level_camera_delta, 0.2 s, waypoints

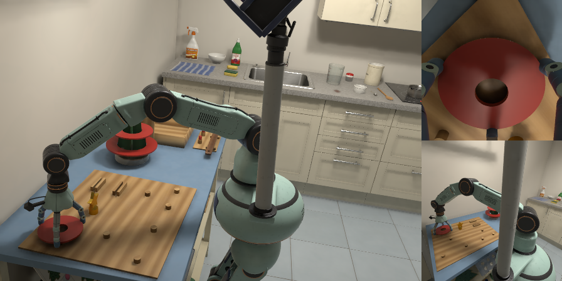R -408 837 1046, 0 100 0, -19 0 98, 133, tips 0 -75 147, 64 36 148, -64 37 147. Base. Camera 869, 4 42 91, 100 -10 0

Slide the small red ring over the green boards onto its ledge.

R500483500500500500485t500515503i480489504m520488503 B500500500
